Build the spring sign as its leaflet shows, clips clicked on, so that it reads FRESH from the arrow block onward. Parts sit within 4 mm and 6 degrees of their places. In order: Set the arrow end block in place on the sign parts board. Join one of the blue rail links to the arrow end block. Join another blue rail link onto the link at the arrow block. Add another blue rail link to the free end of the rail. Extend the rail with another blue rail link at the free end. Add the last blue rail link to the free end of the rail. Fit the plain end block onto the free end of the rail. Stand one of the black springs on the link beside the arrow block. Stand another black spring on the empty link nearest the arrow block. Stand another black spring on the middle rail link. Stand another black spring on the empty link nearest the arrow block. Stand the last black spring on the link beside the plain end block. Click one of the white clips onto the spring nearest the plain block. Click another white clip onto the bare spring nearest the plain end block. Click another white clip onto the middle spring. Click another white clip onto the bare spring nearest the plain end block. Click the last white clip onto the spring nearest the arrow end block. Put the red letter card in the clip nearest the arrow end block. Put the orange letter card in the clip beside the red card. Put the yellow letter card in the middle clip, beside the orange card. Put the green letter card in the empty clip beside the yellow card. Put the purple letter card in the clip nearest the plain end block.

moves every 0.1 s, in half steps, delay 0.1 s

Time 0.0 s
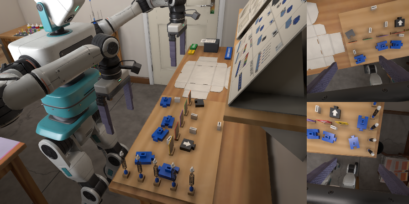C535 R463627397500600500461500408128e408572347 L522616490500600500461500408128e487561555

hold
B500500502
B501500507
B501500515
B502500523
B502500530
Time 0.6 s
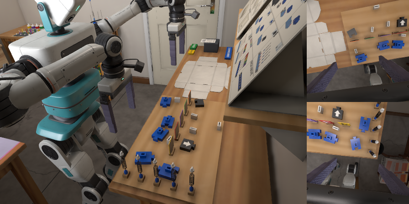C535 R467627400500600500465500406128e414572348 L522616496500600500465500406128e484561560

R502500501 L501500503 B503500537
B503500543
B503500549
B504500555
R499500502 B505500561
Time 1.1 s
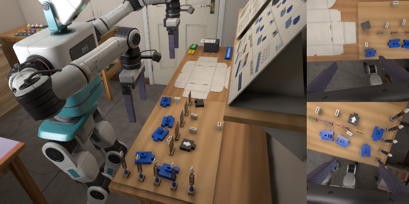C535 R481627415500600500482500402128e438572354 L517616519500600500482500402128e469561575

B505501566
L499500502 B505501570
B505500573
B505500576
B506500578
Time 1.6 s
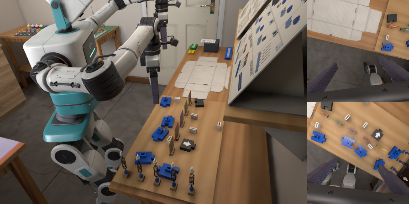C535 R496627442500600500510500400128e472572372 L503615553500600500510500400128e441561593

B506501580
B506501581
B506500581
B506500580
R500500500 B506501579
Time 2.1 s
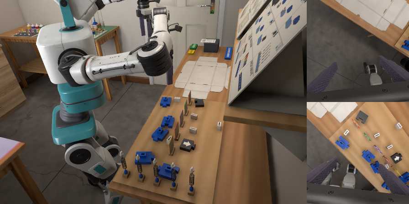C535 R504627477500600500540500408128e503572403 L476615584500600500540500408128e404561604

B506501578
B505500576
B505500572
B505500568
B505500564
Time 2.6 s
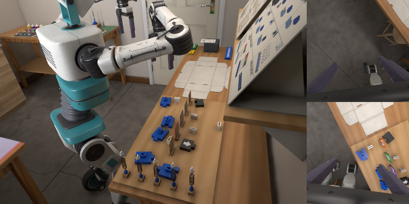C535 R501627510500600500564500424128e521572439 L444615605500600500565500424128e370561603

B504500559
B504501554
R501500498 L501500498 B504501548
B503500541
B502500534
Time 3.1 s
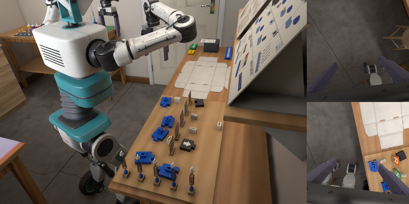C535 R494627532500600500578500438128e527572466 L419616614500600500579500438128e346561597

B502500528
B502500521
L502500501 B501500513
R502500497 L503500499 B501500506
R502498497 B507500501
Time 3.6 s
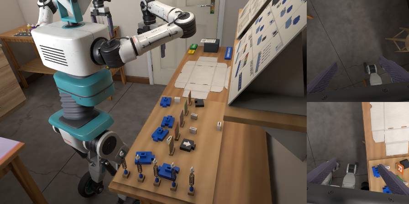C535 R490627539500600500583500444128e528572476 L410616615500600500583500444128e339561593

B520500500
B535500500
B547500500
B552500500
B550500501
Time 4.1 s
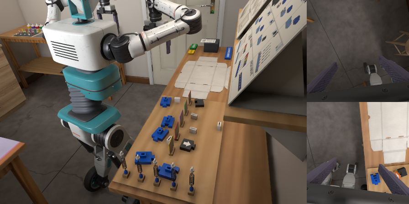C535 R502627556500600500583500444128e540572492 L421616632500600500583500444128e350561610

B542500501
B529500500
B513500500
R497498496 B502500497
B498500491
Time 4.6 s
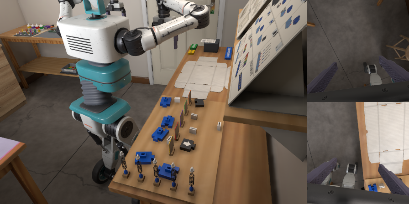C535 R509627567500600500583500444128e547572503 L429616643500600500583500444128e358561621

B499500483
B500500476
L503500502 B500500469
R501500498 B500500461
L501500498 B501500454
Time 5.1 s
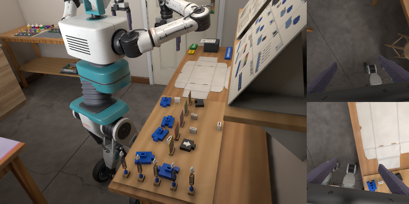C535 R515627557500600500576500435128e546572489 L443616641500600500576500436128e370561626

B501500449
B500500444
B500500438
R499500497 L501498498 B500500433
R501500498 B500500429
